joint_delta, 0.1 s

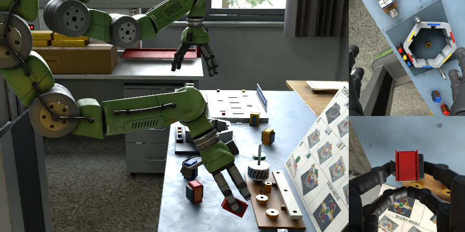R joints -22 -25 39 77 129 84 85, 491 -143 61, 49 -26 -84, -5 95 -32, 33, tips 19 -23 146, 18 26 146, -18 5 140, -18 -5 140. L joints 38 -23 84 53 117 152 -130, 390 441 241, 0 0 -100, 88 -48 0, 126, tips 18 74 147, 18 -74 147, -18 -74 147, -18 74 147. Torso joints 799. Base. Camera 362 -1017 574, -3 94 -33, 100 3 0

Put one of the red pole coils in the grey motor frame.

R501591568357444739223485t500526489i500463483m500486493r500514493 L500499501501500500499500 B500500500
